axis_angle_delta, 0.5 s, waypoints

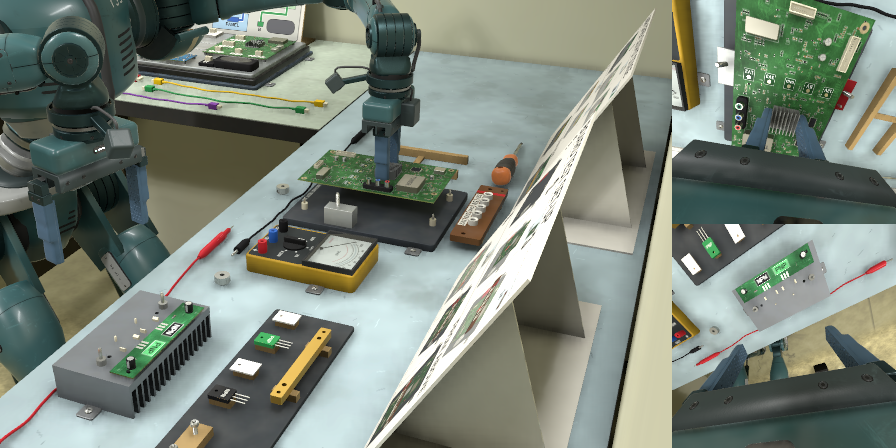R 451 -261 959, 0 0 -100, 0 -100 0, 110. L 503 248 877, 0 0 -100, -26 97 0, 34. Base. Camera 1192 -788 1413, -54 71 -46, 80 61 0

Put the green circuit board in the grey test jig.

right position: 0.0 0.0 0.0
left position: 0.0 -0.1 -2.3; rotation: -0.38 -0.89 -0.26 0.1; gripper: 0.0
